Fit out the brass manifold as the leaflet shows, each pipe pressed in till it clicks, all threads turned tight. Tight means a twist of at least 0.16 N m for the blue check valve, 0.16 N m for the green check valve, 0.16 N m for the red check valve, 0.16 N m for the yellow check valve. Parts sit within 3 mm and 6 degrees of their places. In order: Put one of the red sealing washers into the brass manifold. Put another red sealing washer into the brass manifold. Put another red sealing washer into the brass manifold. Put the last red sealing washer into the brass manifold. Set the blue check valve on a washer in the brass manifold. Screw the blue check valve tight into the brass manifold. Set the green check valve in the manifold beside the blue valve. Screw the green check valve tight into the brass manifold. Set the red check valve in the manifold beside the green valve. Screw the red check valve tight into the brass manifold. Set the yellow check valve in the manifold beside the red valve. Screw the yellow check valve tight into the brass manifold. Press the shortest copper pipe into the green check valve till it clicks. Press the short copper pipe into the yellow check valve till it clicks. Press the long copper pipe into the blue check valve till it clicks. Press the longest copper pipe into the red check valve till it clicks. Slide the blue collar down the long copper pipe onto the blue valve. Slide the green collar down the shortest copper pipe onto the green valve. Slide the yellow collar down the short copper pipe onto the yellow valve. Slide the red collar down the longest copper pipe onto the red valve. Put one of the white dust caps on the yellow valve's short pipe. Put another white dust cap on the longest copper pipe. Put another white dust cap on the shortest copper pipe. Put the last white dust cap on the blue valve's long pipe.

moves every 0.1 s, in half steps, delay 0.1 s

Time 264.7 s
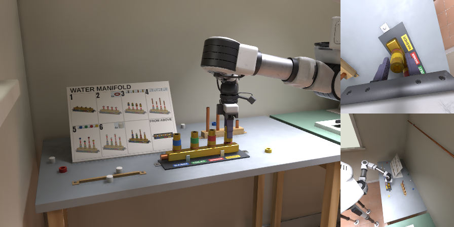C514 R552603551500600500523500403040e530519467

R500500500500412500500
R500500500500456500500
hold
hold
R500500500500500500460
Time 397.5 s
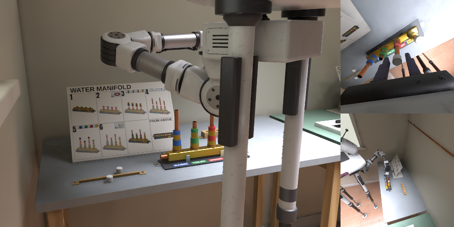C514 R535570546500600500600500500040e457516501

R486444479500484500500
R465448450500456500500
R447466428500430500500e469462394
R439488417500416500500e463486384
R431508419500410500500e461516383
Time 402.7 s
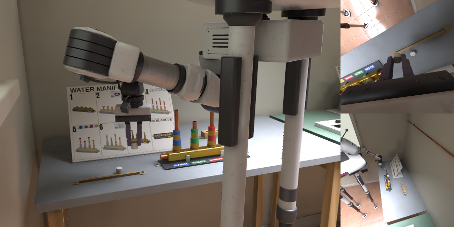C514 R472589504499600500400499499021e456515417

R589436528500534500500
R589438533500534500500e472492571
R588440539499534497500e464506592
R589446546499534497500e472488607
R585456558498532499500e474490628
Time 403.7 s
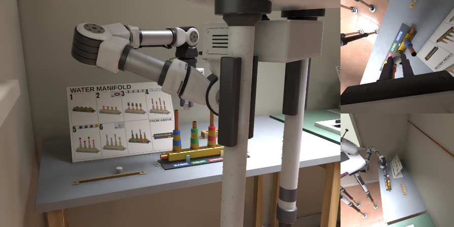C514 R514569532500600499418500557021e448512473

R514540530503516499500
R503522511
hold
R498500499500500500500
R500500500
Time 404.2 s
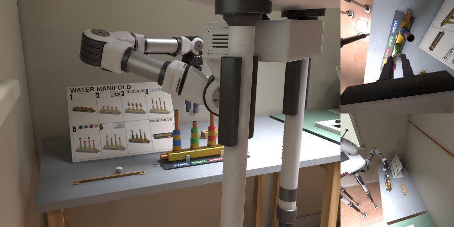C514 R517575538500600500423500564021e449514478

R505508507
R514524516
R515532519
R510530512
R503524504
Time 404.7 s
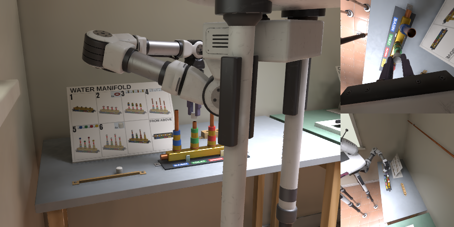C514 R519580541500600500423500564021e450516483

R500520500
R500520500
R500522500
R500518500
hold
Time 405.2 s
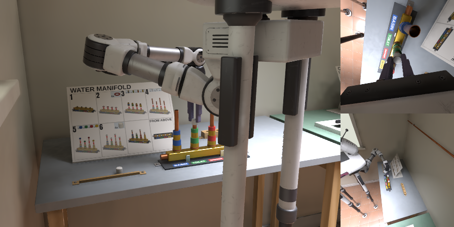C514 R519586541500600500423500564021e449518484

R500502500
hold
hold
R500502500500500500519
hold
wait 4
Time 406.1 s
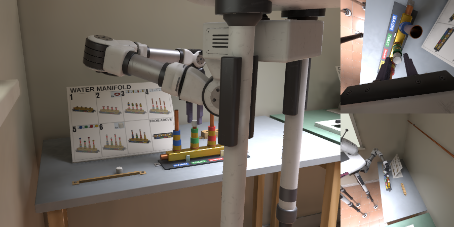C514 R519587541500600500423500564039e449518484

R500486500
R496462503
R477452513500494500500
R447466533500484500500
R422490547500474500500
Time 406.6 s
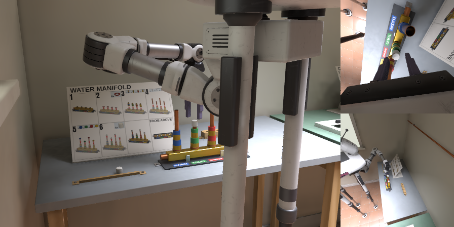C514 R516579543500600500421500562040e449515481

R414510552500468500500
R413524543500466500500
R410534526500466500500
R409542502500466500500
R409544480502466501500
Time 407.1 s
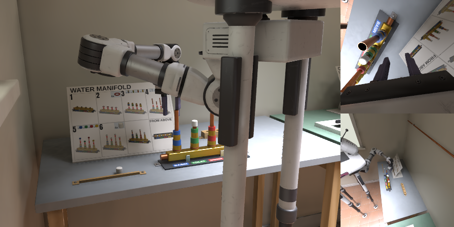C514 R493584553500600500407500536040e446519474

R417544459501466503500
R425544445499466502500
R432542436500466500500
R437542429500466500500
R439540426500466500500e501522411
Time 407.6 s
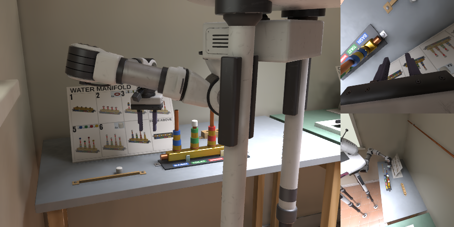C514 R472596540500600500400500506040e444523453

R442540425500466500500
R443540423500466500500
R443538423499466502500
R447534432500470500500
R459528445500476500500
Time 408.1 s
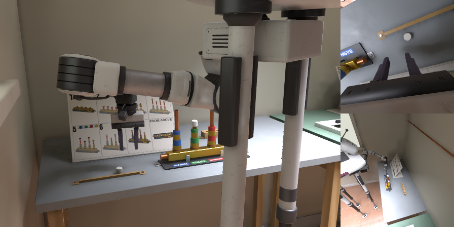C514 R457606520500600500403500475040e447528430

R473520466500484500500
R488510485
hold
hold
R500516500
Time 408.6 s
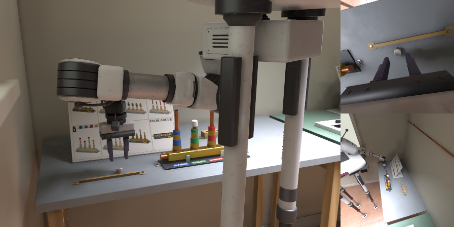C514 R452610514500600500406500466040e448529426

R499534497
R499542497
R498540499
R500536500
R500528500
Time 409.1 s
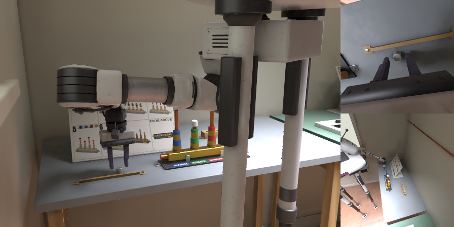C514 R452619513500600500406500466040e447534427

R500516500
hold
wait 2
R500500500500500500460
hold
hold
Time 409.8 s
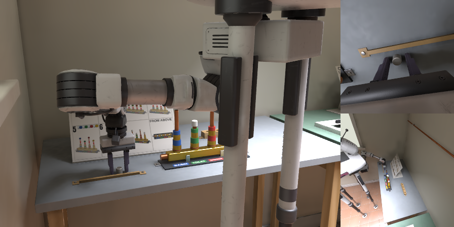C514 R452622513500600500406500466038e447535427

hold
hold
hold
R502484501
R506458501
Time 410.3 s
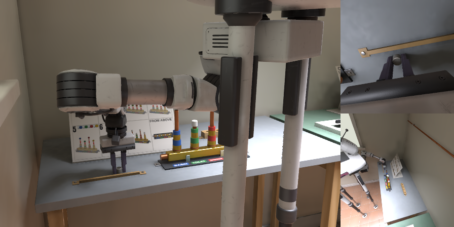C514 R452621513500600500406500466021e447534427

R518432505500506500500
R537418512500516500500
R552412520500524500500
R564414524500528500500
R570420525498530499500
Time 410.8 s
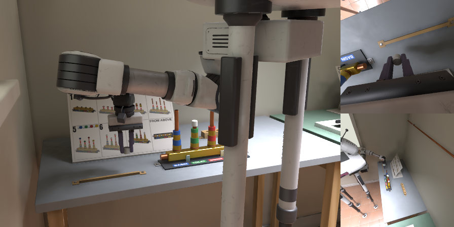C514 R462600517500600501402500481021e448523429

R572422526498530499500
R571422528498530499500
R572422526500528500500e499470542
R572422526500530500500
R572422526500530500500e494488555
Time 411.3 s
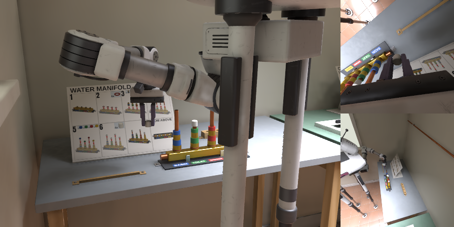C514 R481578524499600500400499508021e448513440

R573424529498528499500e487502568
R573428529499528497500e495492571
R568448526501526498500e502484566
R554482521500522500500e502488553
R534504513500514500500
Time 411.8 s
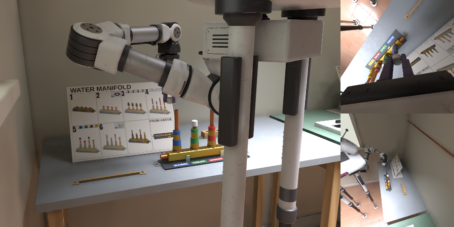C514 R499564531499600500405499532021e448510457

hold
R504502502
hold
hold
R504516513
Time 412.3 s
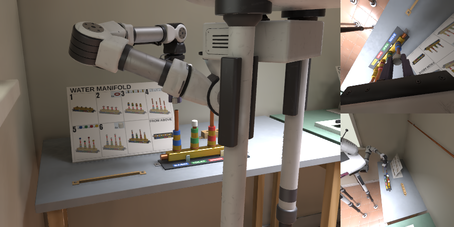C514 R501564532500600500406500534021e448510459

R508532524
R507534522
R503528511
R501522503
R500520500
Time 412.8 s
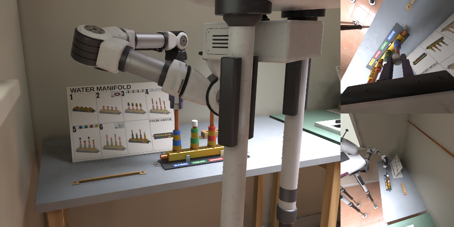C514 R502572536500600500406500534021e447512464

R500520500
R500522500
R500514500
hold
hold
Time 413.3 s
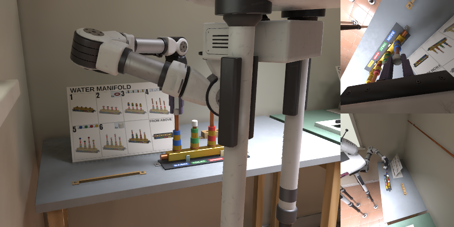C514 R502576536500600500406500534021e447514464

R500502500500500500524
hold
hold
hold
hold
hold
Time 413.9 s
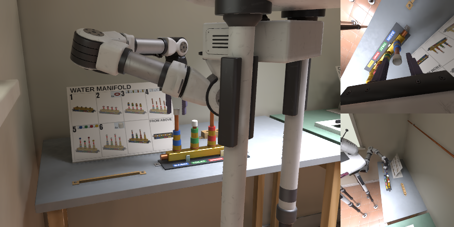C514 R502576536500600500406500534045e447514464

R500484500
R501456498
R504430484
R514418460
R523418438
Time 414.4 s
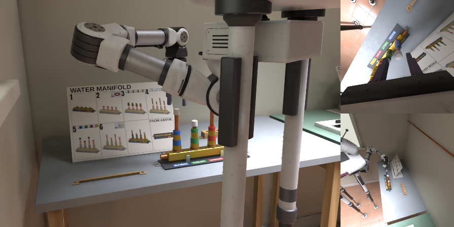C514 R504563532500600501406499534045e448509460

R529426423
R528440424
R524454436
R516470456
R508488480
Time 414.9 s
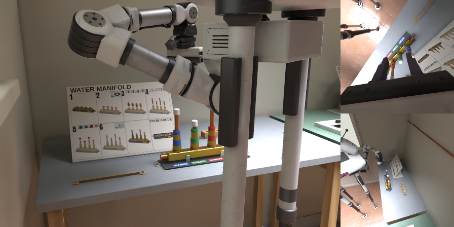C514 R510548515500600501406499534045e451504448

hold
hold
hold
hold
hold
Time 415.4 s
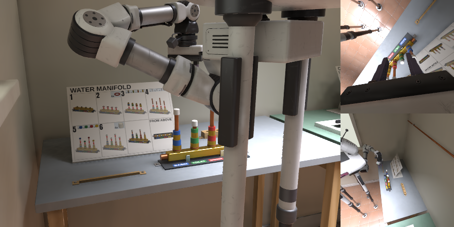C514 R510548515500600500406500534045e451504448

hold
hold
hold
hold
hold
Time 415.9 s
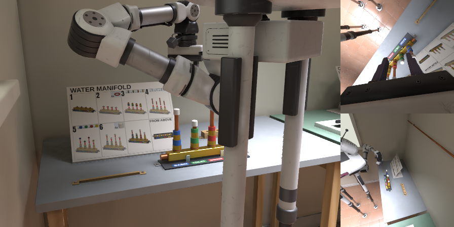C514 R510548515500600500406500534045e451504448

done
